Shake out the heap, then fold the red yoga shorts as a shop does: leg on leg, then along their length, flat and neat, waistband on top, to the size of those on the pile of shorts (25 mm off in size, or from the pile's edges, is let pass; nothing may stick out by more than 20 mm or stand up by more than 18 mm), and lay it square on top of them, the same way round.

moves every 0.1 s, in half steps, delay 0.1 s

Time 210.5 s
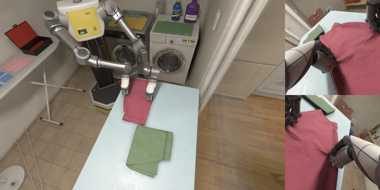C552 R453744442500600498479498402000t519551628i524565634m506565633r488568632e379656462 L500744428500600498531502595000t519449627i524435633m506437632r489432632e482686535

Rt500516492i499484494m500491497r500495500 Lt500485493i498516494m500506499r500505499
Rt501517492i498483494m500490497r500496500 Lt501484492i498517494m500506499r500505499
Rt501517491i498482493r500497500 Lt501483492i498518494
Rt501518491m499490496r500498500 Lt501483491i498518493m499506498r500504500
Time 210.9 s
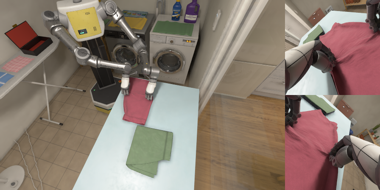C552 R453744442500600498479498402000t519550629i524564634m507564635r489562632e379656462 L500744428500600498531502595000t519449628i524436634m507439633r489437631e482686535

Rt501519491i498481493m499489496r500498500 Lt501481491i498519493m499507498r500504500
Rt501519491 Lt501481490i497519492
Rt501520490r500498500 Lt501480490i497520492m500507497r500503500
Rt502521490i498480492m500488495r500498500 Lt501480490m500507497
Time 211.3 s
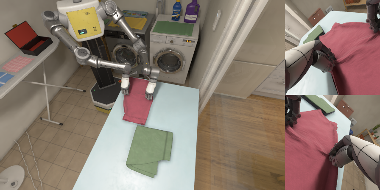C552 R453744442500600498479498402000t519550629i524563635m506563635r489559632e379656462 L500744428500600498531502595000t519449629i524437635m506441633r489441632e482686535

Rt502521490 Lt501480490
Rt502522489r500499500 Lt501480490i495520492m500508497r500502499
Rt502522489i495481492m499487495r500499500 Lt501480490
Rt502522489r500498500 Lt502479489i496521491m500509496r500502500
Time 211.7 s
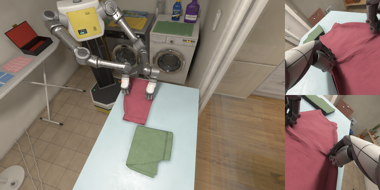C552 R453744442500600498479498402000t519550630i527562635m507563636r489558632e379656462 L500744428500600498531502595000t519448629i524436636m506441634r489442632e482686535

Rt502523488 Lt502479489i498523490r500502500
Rt502523488i497479491 Lt502479489i497523490r500502500
Rt502523488i497479491m499487494 Lt502479489
Rt502523488r500499500 Lt502479489i499523490
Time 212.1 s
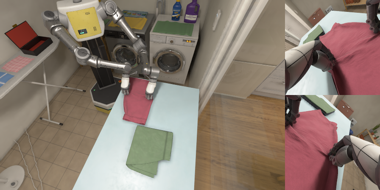C552 R453744442500600498479498402000t519551630i529560635m507561636r489556632e379656462 L500744428500600498531502595000t519447630i520436636m506443634r489443632e482686535

Rt502524488 Lt502479489
Rt502523487 Lt502479489
Rt502523487m498487494r500499500 Lt502479488r500501500
Rt502524487i495480491 Lt502479489
Rt502524487 Lt502479489
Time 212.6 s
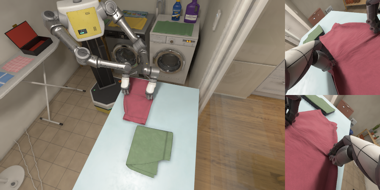C552 R453744442500600498479498402000t519551630i527561635m507560636r489555632e379656462 L500744428500600498531502595000t519447630i517435636m505444633r489444632e482686535

Rt502524487 Lt502479489
Rt502524487i492481492 Lt502479489
Rt502524487i491482492 Lt502479488i504525490
Rt502524487m500488494r500499500 Lt502479488
Rt502524487i494480491 Lt502479489m500507497
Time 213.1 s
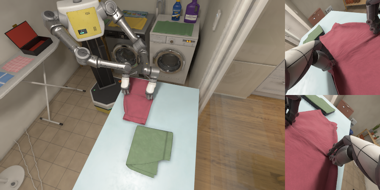C552 R453744442500600498479498402000t519552631i527560635m506560636r489554632e379656462 L500744428500600498531502595000t519447630i518435636m505443633r489444632e482686535

Rt502524487i497478490 Lt502480489
Rt501519490i498482492m499491495r500503500 Lt501485492i503523491m500504498r500498500
Rt498497499i499500498m500506499r500513501 Lt497506500i505506497m501491501r500491500
Rt494471504i500519500m500523500r500525501 Lt494532504i504484499m501478502r500471501
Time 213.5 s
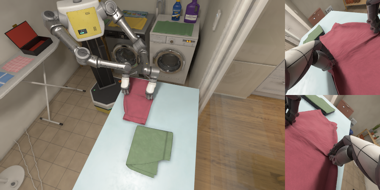C552 R453744442500600498479498402000t519552631i527561636m506560636r489554632e379656462 L500744428500600498531502595000t520446630i520435636m505443634r489444632e482686535

Rt493462504i499522500m501527500r500527500 Lt493539505i501479499m501473502r500469500
Rt494467502i499526500m500522500r500516499 Lt494533503i501475500m501478501
Rt497479499i498520498m500514499r500511499 Lt496522500i501482499m501481499r500492498
Rt498486499i498514498m500509499r500506499 Lt498515499i500488499m500486499
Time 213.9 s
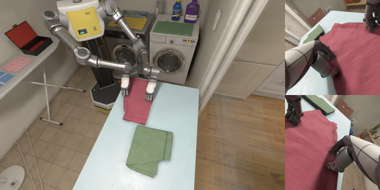C552 R453744442500600498479498402048t513519634i525583636m507586635r489583632e379656462 L500744429500600498531502595048t513480634i525415635m506417635r489413632e482686535

Rm500505500 Lt498510499i500496499m500491499
Rt500499500i500498501m500503500r500501500 Li500504500
Rt501514500i501490501m500497500r500498500 Lt500491500i500507501m500501500r500501500
Rt502527498i500483501m500492500 Lt502474498i499513500m500508500
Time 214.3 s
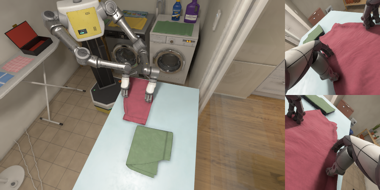C552 R453744442500600498479498402070t512508633i524596634m507594634r488588631e379656462 L500744428500600498531502595071t512492633i525406634m507404634r489411631e482686535

Rt503537493i500479498m500488499 Lt503462494i499518499m500512500
R497498501t502526494m500489499r500497500 L497496501t503468492i499517498m500513499r500502500
R497494501t499508499i500492499m500491500r500494500 L496492498t500485496i500511498m500511499r500506500
R497490501t497495503i500498501r500491500 L496490498t498501502i500504500m500508500r500509500
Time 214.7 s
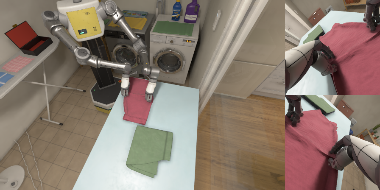C552 R453744442500600498479498402018t518543629i524573633m507582634r489586631e379656462 L500744429500600498531502595021t518458629i524425634m507415634r489412631e482686535

R497488501t497492503i500501501r500490500 L496486498t497508504i500500501r500510500
R497488501t498494502i501500501m500497500r500491500 L497486501497500501500t497508503i500498501r500510500
R497488501497500501500t497484503i501507501m500501501r500502500 L498488499t497519504i501492502m500498502r500499500
R496490498t497483502i501510501m500506501r500509500 L497492501t497520503i501489501m500494501r500493500
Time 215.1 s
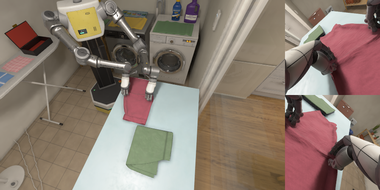C552 R453742442500600498479498402021t517537632i524572634m507577634r489574631e379655461 L500742428499600498531502595019t517461631i524429634m507423634r489424631e482686535

Rt497483501i500512501m500509501r500512500 Lt497518502i501488501m500492501r500489500
Rt498488500i500510500m500510500r500510500 L497496501t498512500i500490500m500491500r500490500
Lr500494500
Ri500503500m500503500r500503500 Lm500497500
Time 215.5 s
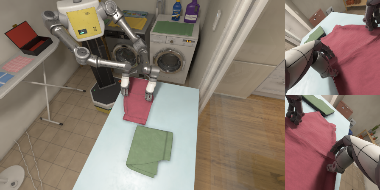C552 R453741442499600497479497402052t513517634i525585635m507585635r489586631e379655461 L500741428499600497531503595053t513483634i525414636m507414635r489414631e483686535

hold
hold
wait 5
R497500503 L497500501
R497502503 L497502501
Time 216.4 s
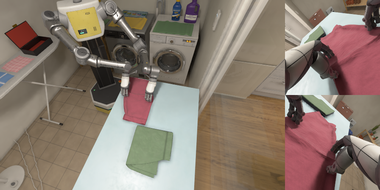C552 R453741442499600497479497402058t513514634i525588635m507588635r488588631e379655461 L500741428499600497531503595058t513486634i525412635m507412635r489411631e483685535

R497506501 L497506501
R497508501 L497508501
R497510501 L497508501
R497508501 L497508503
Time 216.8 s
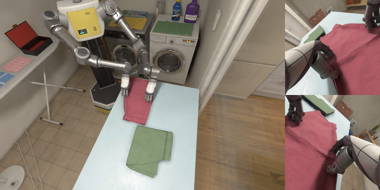C552 R453743442499600497479497402058t513514634i525588635m507588635r488588631e380656462 L500743428499600497531503595058t513486634i525412635m507412635r489411631e482686535

R497506501 L497506503
hold
hold
Rt500502500i500498500m500498500r500498500 Lt500498500i500502500m500502500r500502500
Rt501506500i500495500m500495500r500495500 Lt501494500i500505500m500505500r500505500
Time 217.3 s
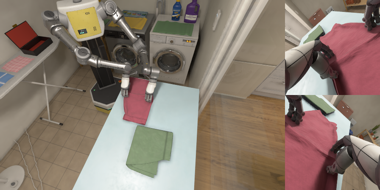C552 R453744442499600497479497402058t513514634i525588635m507588635r488588631e380656462 L500744428499600497531503595058t513486634i525412635m507411635r489411631e482686534

Ri500495500 Lm500505500
Ri500495500m500495500r500495500 Li500505500m500505500r500505500
R497502501i500495500m500495500r500495500 Li500505500m500505500r500505500
Rt501504500i500495500m500495500r500495500 Lt501496500i500505500m500505500r500505500
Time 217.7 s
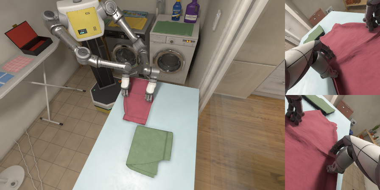C552 R453744442499600497479497402050t513516634i525583636m507583635r489582631e380656462 L500744428499600498531503595050t513484634i525417635m507417635r489417631e482686534

Rt501505500i500495500m500495500r500495500 Lt501495500i500505500m500505500r500505500
Ri500495500m500495500r500495500 Li500505500m500505500r500505500
Rt501505500i500494500m500495500r500495500 Lt501495500i500505500m500505500r500505500
Rt501505500i500494500m500495500r500495500 Lt501495500i500506500m500506500r500505500
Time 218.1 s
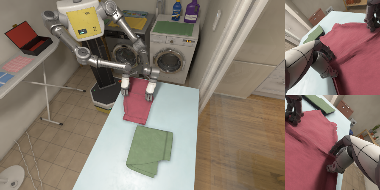C552 R453744442499600498479497402043t513517634i525577636m507577635r489576631e380656462 L500744428499600498531503595044t513482634i525422636m507423636r489424631e482686534

Rt501506500i500494500m500495500r500495500 Lt501494500i500506500m500506500r500505500
Rt501506500i500494500m500494500r500495500 Lt501494500i500506500m500506500r500505500
Rt501506500i500493500m500494500r500495500 Lt501494500i500506500m500506500r500505500
Rt501507500i500493500m500494500r500495500 Lt501493500i500507500m500507500r500505500
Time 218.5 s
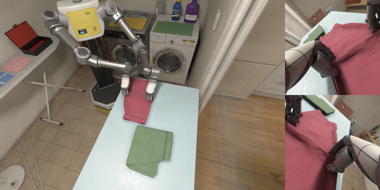C552 R453744442499600497479497402034t514520634i525571636m507571636r489569631e380656462 L500744428499600497531503595035t514480634i525429636m507429636r489431631e482686534

Rt501507500i500492500m500494500r500495500 Lt501493499i500507499m500507499r500505500
Rt501507499i500492499m500494499r500495500 Lt501492499i500508499m500507499r500505500
Rt501508500i499492499m500494499r500495500 Lt501493500i500507500m500507499r500505500
Rt501507500i499492499m500494500r500495500 Lt501494500m500506500r500505500
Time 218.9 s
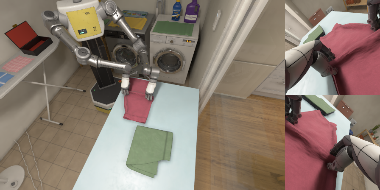C552 R453744442499600497479497402022t514524634i525562636m507564635r489563631e380656462 L500744428499600497531503595022t514475634i525437636m507436636r489437631e482686534

Rt501507500m500495500r500495500 Lt501493500i499507500m500506500r500505500
Rt500503499i500493499m500494499r500494500 Lt501491499i499508499m500507499r500505500
Ri500494499m500494499r500494500 Lt501496499i500509498m499508498r500505500
Ri500494499m500494500r500494500 Lm499508499r500505500
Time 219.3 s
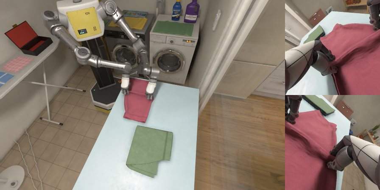C552 R453744442499600497479497402014t515526635i525556636m507558635r489556632e380656462 L500744428499600497531503595013t515472635i525443636m507442636r489443632e482686534

Rm500494500 Lt501495499i500504499m500504499r500505500
Rt501511499i498496499m499498499 Lt502482496i497507497m500503498
Rt503526493i496489495m499495496 Lt504468490i495515493m499507495
Rt505538487i494482491m499491494 Lt505459483i494520490m499510494
